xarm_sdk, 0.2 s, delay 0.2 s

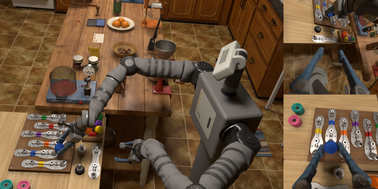R 760 -151 23, 55 -11 -83, -2 -99 13, 46. L 485 10 122, 40 -58 -70, -45 -80 40, 53. Camera 712 994 1346, -22 -73 -65, -97 21 9
right.set_servo_cartesian([759.5, -151.5, 23.0, 171.4, -33.3, 3.7])
right.set_gripper_position(314)
left.set_servo_cartesian([485.4, 9.9, 121.7, 150.1, -35.8, -10.9])
left.set_gripper_position(366)

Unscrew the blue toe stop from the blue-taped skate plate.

right.set_servo_cartesian([758.7, -151.1, 26.8, 146.0, -8.2, 65.4])
right.set_gripper_position(251)
left.set_servo_cartesian([485.0, 9.9, 122.0, 150.1, -35.8, -10.9])
